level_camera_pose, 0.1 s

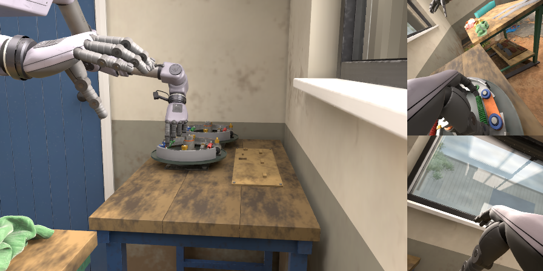R -127 36 590, 72 67 18, 69 -68 -25, 96, tips 15 -12 123, 26 105 124, 5 106 125, -16 106 122, -40 102 103. L -117 269 1288, -6 100 6, -4 -6 100, 40, tips 14 -4 124, 23 -73 126, 5 -45 63, -12 -42 56, -28 -39 51. Base. Camera 346, 0 19 98, 100 0 0
R468509398572567518569432475096t500500500i500500500m500500500r500500500l500500500 L471567572494600506496494600040t500500500i500500500m500500500r500500500l500500500 B500500500

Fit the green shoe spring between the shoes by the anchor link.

L471567572494600506496494600026t499500500i500501500r500501500l500500501
